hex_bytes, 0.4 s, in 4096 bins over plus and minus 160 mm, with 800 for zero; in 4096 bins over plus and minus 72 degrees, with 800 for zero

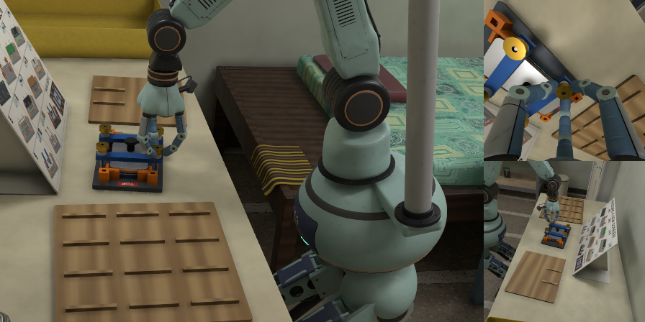R -91 768 1454, -1 100 0, 38 0 -92, 20, tips 0 -19 146, 15 9 146, -14 10 146. Base. Camera 837, 5 47 88, 99 -11 0

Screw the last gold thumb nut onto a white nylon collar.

80E8018007FD7F8D9CF758008008008128108078007EF7FC800800800
